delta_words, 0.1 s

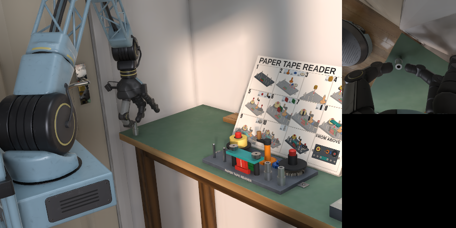R -188 577 1652, 0 100 0, 42 0 91, 27, tips 0 -26 158, 30 125 157, 0 24 160, -30 125 157. Base. Camera 621, -3 32 95, 100 9 0

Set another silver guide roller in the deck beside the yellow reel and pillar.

R down 12 tipaway 0 close 1t500500501i500500500m500500500r500500500 B500500500
